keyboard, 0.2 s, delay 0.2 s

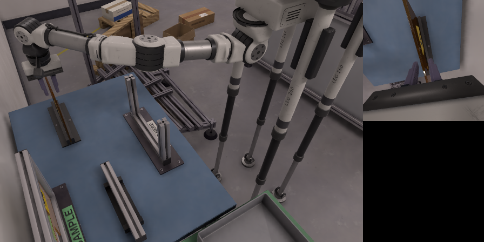R -453 651 766, -3 100 -1, -86 -3 -51, 26. Base. Camera 823, 1 72 69, 100 -1 0

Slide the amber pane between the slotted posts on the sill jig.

> f1
